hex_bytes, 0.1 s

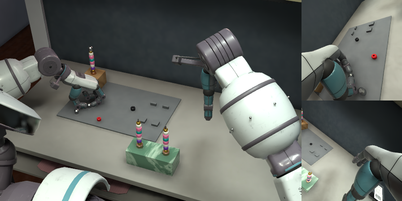R 151 765 991, 0 100 0, 26 0 96, 119, tips 21 -14 152, 30 130 154, 6 130 155. L -262 1067 1343, 2 100 0, -94 2 -34, 2, tips 24 -41 133, 27 -74 134, 9 -54 88. Base. Camera 1071, -2 61 79, 100 3 0

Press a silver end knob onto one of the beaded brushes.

8008008008008008000008008008008008008008008008008008007F3800800800FFA8008008008008008008007FE7F0800800800
